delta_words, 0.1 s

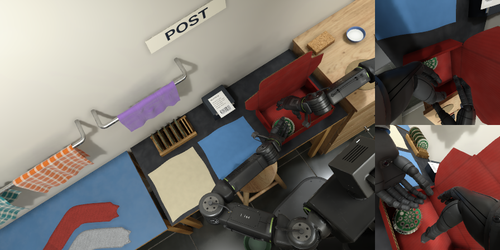R 166 1369 539, 0 100 0, -85 0 53, 81, tips 12 -10 103, 17 88 104, 3 88 106, -11 89 103, -24 87 86. L 133 1358 504, 52 -4 86, 6 -99 -8, 21, tips 13 -22 105, 17 -56 105, 4 -56 105, -10 -57 102, -23 -58 91. Base. Camera 1502, -18 92 35, 98 19 0

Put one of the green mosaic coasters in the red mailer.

R right 0 close 1t500500499i500500500m500500500r500500500l500500500 L left 19 up 3 near 36 close 2t500499500i500501500m500500500r500501500l500501500 B500500500
